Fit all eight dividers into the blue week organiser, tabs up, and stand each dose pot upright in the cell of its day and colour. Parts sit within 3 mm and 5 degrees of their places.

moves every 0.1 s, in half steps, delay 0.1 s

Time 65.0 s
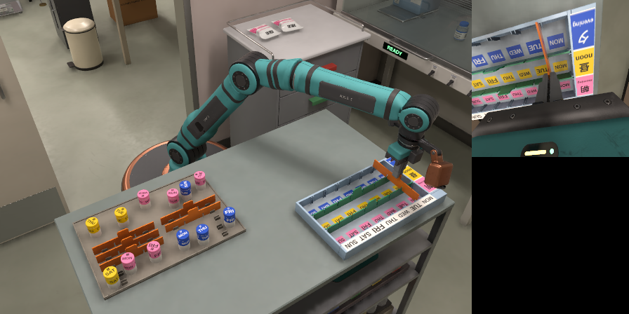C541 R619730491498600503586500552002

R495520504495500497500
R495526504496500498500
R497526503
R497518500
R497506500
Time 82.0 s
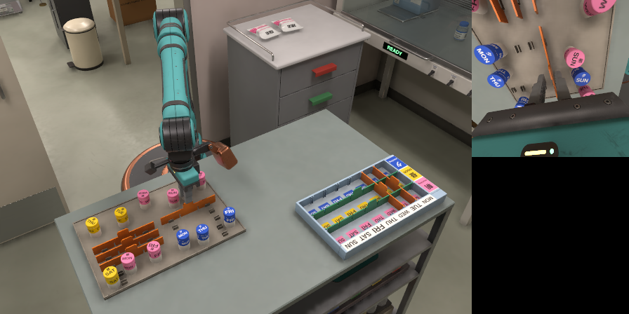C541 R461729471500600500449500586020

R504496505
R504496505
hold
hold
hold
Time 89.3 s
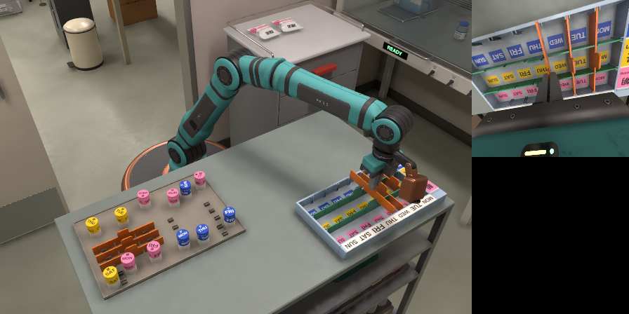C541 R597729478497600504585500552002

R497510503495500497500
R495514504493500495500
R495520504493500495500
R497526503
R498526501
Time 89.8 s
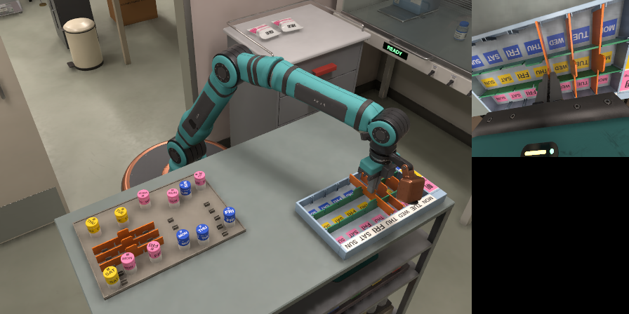C541 R597733479500600501586500552002

R498516501
hold
hold
hold
R497498500500500500518
hold
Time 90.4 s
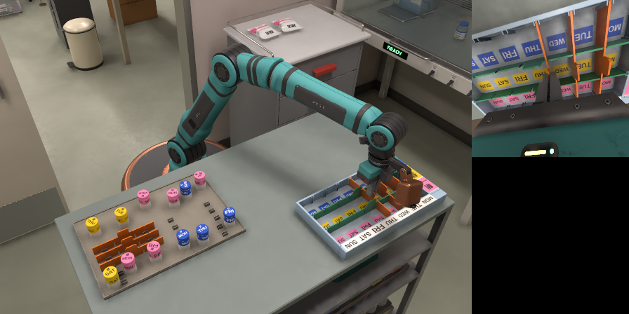C541 R597736479500600500586500552002

hold
hold
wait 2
R489468499500498500500
R475442495500494500494
R440432486500486500500
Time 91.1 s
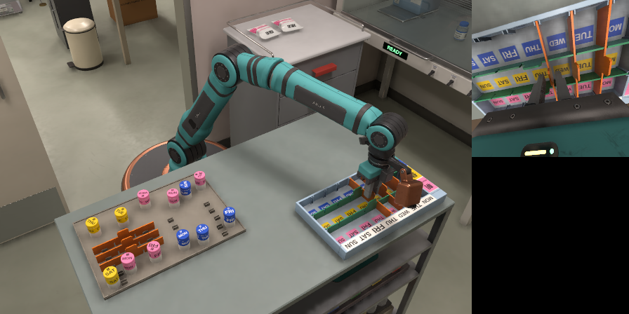C541 R597734478500600500585500552020

R405448476500476500500
R377474469500468500500
R366488465500466500500
R364496465500466500500
R365496466500466500500
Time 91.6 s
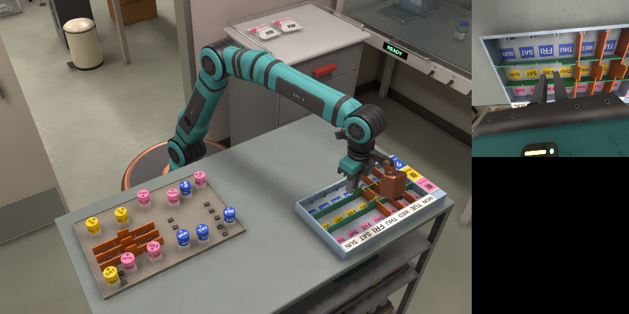C541 R574726473500600500573500568014

R365498466500466500500
R365498466500466500500
R366498465498466501500
R366496465498464501500
R368496467498464501500
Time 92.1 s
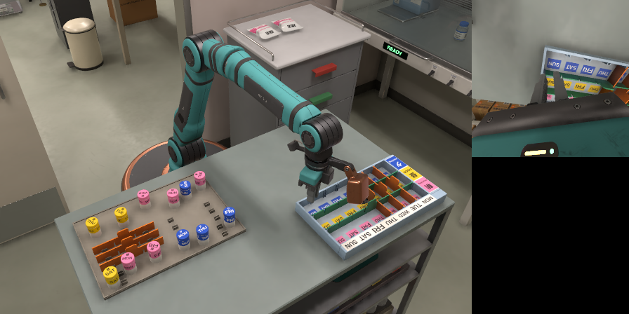C541 R548726465500600500555500584014

R366496468500466500500
R368498467500466500500
R366498468500466500500
R368498467498466501500
R368498467498466501500
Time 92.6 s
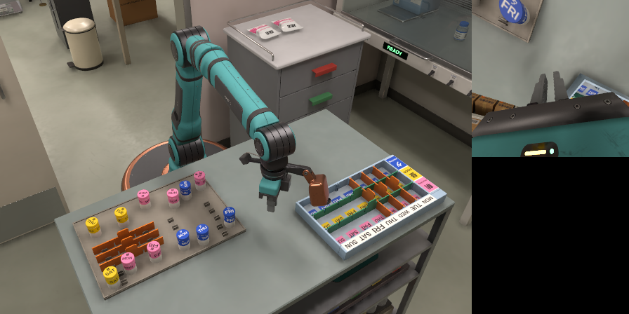C541 R516726456501600500528500596014

R366496468500466503500
R366496468501466502500
R368496467501466502500
R368498467500466500500
R368498467498466501500
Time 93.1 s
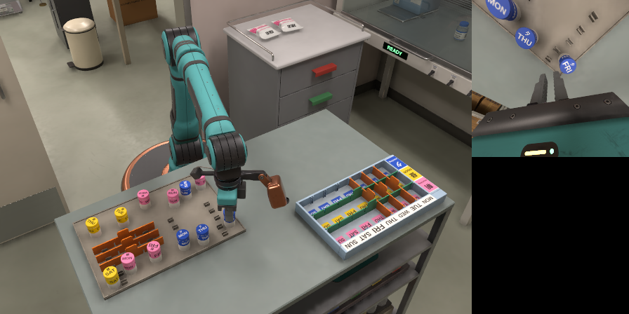C541 R486726448501600501502499600014

R366498468498466501500
R369496468498466501500
R369496468498466501500
R369496468498464501500
R366498468500464503500
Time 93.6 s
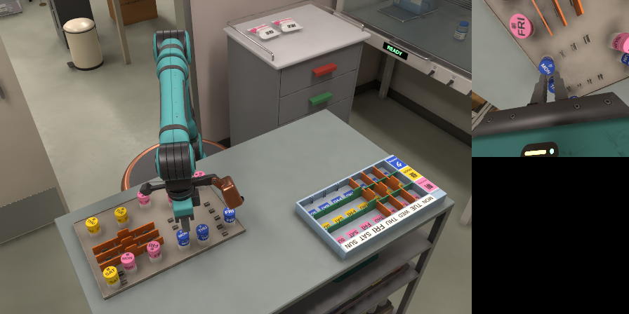C541 R460726441501600500478500598014

R368498467501466502500
R372502468501468502500
R393506474498472501500
R418514481498480501500
R455510491498488501500
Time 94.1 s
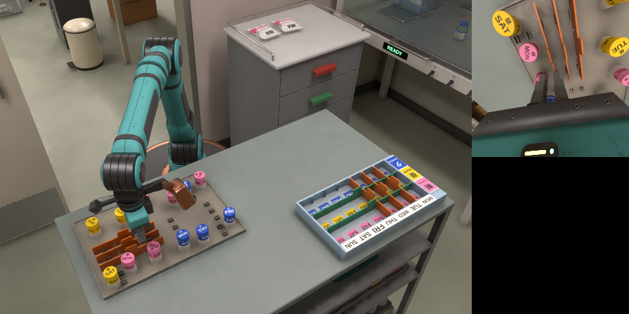C541 R430727433501600500452500588014

R482504497
hold
hold
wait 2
R503498503
hold
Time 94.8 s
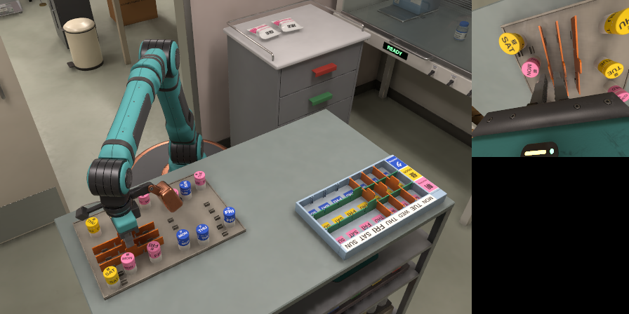C541 R426729432500600500449500586014

hold
hold
R503520503
R504540505
R504546505
R501530504
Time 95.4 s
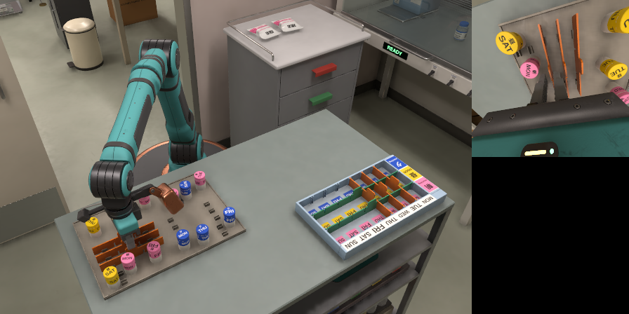C541 R427733432500600500449500586014

R500512503
hold
hold
R500496503500500500486
hold
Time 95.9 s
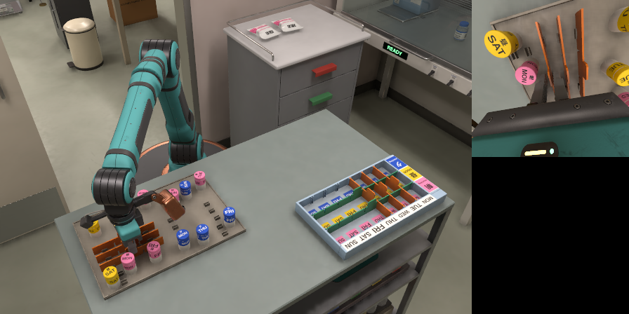C541 R427736432500600500449500586014

hold
hold
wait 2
R501466502
R505436503500502500500
R526406509500508500500
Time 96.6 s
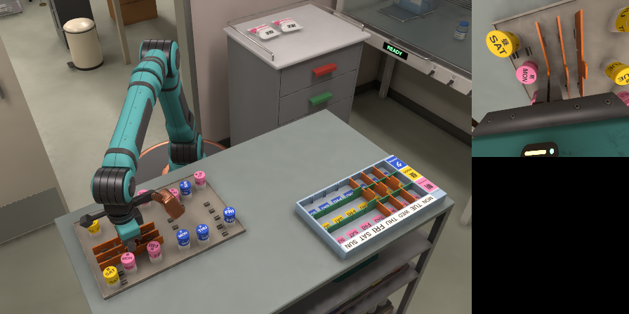C541 R427734432500600500449500586002

R555404518498516501500
R590424525498524501500
R614452531498530501500
R627478533500534500500
R631494535500536500500
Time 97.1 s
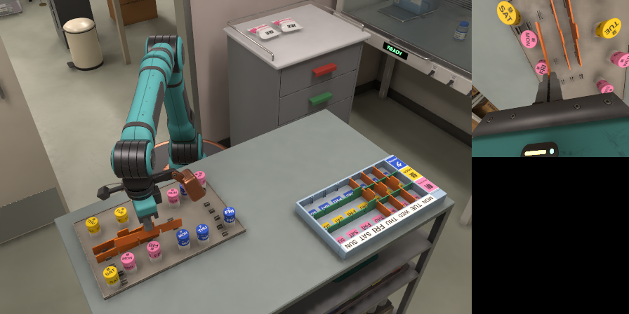C541 R445718437499600500466500594002

R631498535500536500500
R631498535500536500500
R631498535500536500500
R631498535500536500500
R632498536500536500500
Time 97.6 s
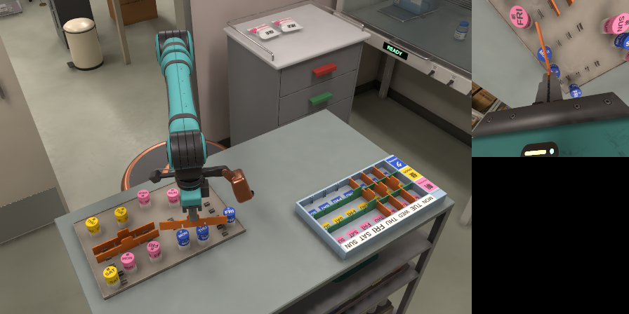C541 R471718443498600500491500600002

R631498535500536500500
R631498535500536500500
R631498535499536498500
R632498536499536498500
R632498536500536500500
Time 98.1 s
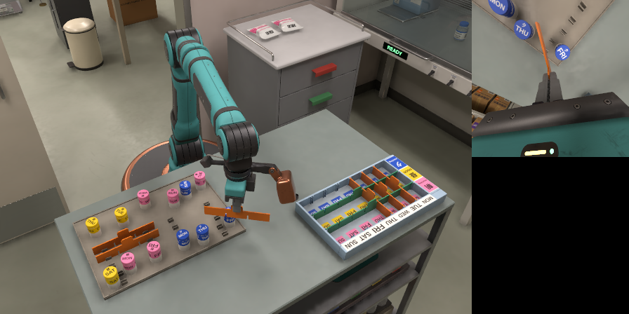C541 R500718451498600500519500598002

R631498535500536500500
R631498535500536500500
R631498535500536500500
R631496537500536500500
R631498535500538500500
